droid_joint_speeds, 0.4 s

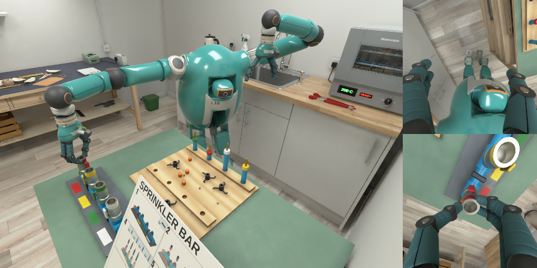R joints 56 87 -33 45 85 -98 8, 410 -700 134, 0 1 -100, 82 -58 -1, 21, tips 0 -20 145, 12 17 146, -12 18 146. L joints 122 61 -63 114 -55 101 -3, 325 98 330, 0 0 -100, 0 -100 0, 126, tips 0 75 145, 12 -74 147, -12 -74 147. Torso joints 468. Base. Camera 1146 -512 635, -79 31 -53, 35 94 2

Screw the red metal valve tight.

[-0.01, 0.08, -0.09, 0.07, 0.14, 0.05, 2.13, 0.95, 0.000, 0.000, 0.000, 0.000, 0.000, 0.000, 0.000, 0.000, 0.000, 0.03, 0.01, 0.01, 0.01, 0.01, 0.01, 0.01, 0.00, 0.000, 0.000, 0.000, 0.000, 0.000, 0.000, 0.000, 0.000, 0.000, -0.004, 0.000, 0.000, 0.000]
